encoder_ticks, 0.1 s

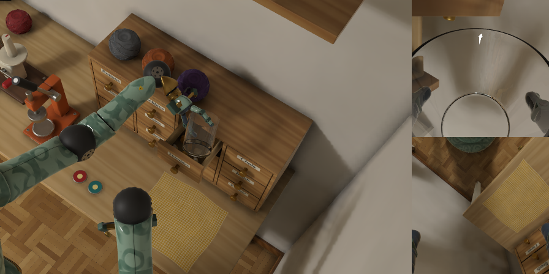R joints 95 5 -65 89 92 -115 -5, 353 59 421, 0 0 -100, 0 100 0, 83, tips 0 -50 96, 0 49 97. L joints 63 31 14 43 -110 94 -59, 544 323 353, 54 -75 -39, 42 -16 89, 68, tips 0 39 97, 0 -41 97. Torso joints 457. Camera 355 -226 1361, 17 45 -87, 98 -19 9
3134,2102,1307,3057,3099,738,1992,83,0,-50,96,0,49,97,2761,2406,2203,2536,801,3123,1381,68,0,39,97,0,-41,97,457

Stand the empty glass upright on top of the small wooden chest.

3135,2102,1308,3056,3101,737,1992,83,0,-49,96,0,49,97,2803,2403,2193,2523,727,3109,1312,54,0,7,92,0,11,82,456
